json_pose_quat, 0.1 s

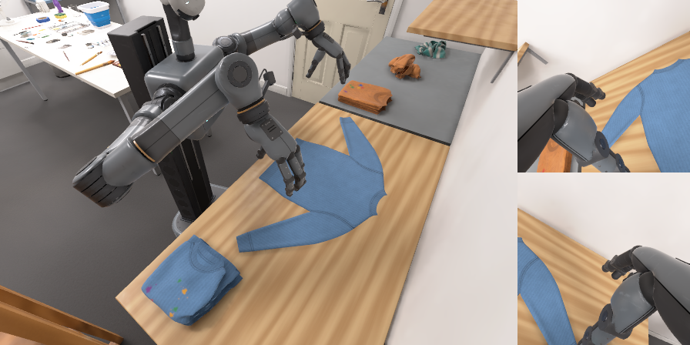R 468 -344 317, -4 7 -100, 90 -44 -7, 96, tips 17 -13 122, 29 106 123, 6 107 125, -18 107 121. L 509 125 318, 0 0 -100, -100 0 0, 96, tips 17 13 122, 29 -106 123, 6 -107 125, -18 -107 121. Camera 561 -737 733, -23 64 -73, 95 31 -3
{"right": {"position": [0.468, -0.344, 0.317], "rotation": [0.042, -0.847, -0.529, -0.001], "gripper": 0.096, "thumb": [0.017, -0.013, 0.122], "index": [0.029, 0.106, 0.123], "middle": [0.006, 0.107, 0.125], "ring": [-0.018, 0.107, 0.121]}, "left": {"position": [0.509, 0.125, 0.318], "rotation": [0.001, 0.707, -0.707, 0.000], "gripper": 0.096, "thumb": [0.017, 0.013, 0.122], "index": [0.029, -0.106, 0.123], "middle": [0.006, -0.107, 0.125], "ring": [-0.018, -0.107, 0.121]}}

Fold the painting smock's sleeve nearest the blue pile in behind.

{"right": {"position": [0.448, -0.359, 0.313], "rotation": [0.056, -0.882, -0.468, 0.003]}}
